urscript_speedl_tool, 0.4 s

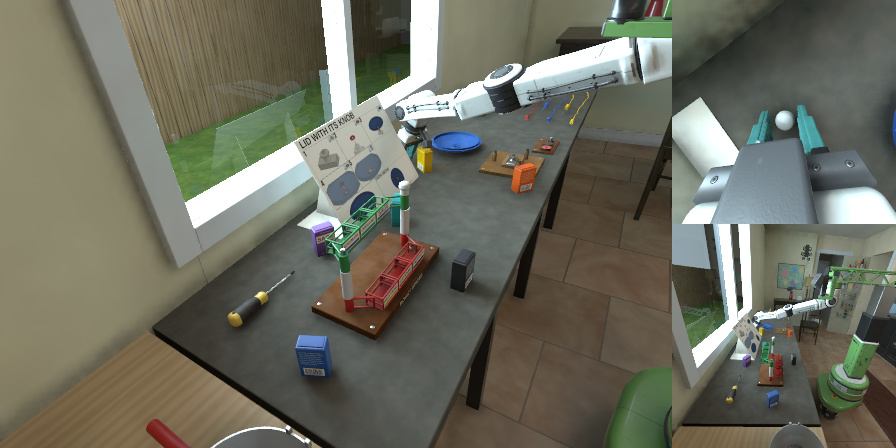R 192 599 1332, -21 92 32, 84 0 55, 37. Base. Camera 622, -5 54 84, 100 10 0

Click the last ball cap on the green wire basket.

speedl(in_tool([-0.001, 0.002, 0.003, -0.01, 0.00, 0.01]), a=5)
rq_move(255)
set_base([0.000, 0.000, 0.000])
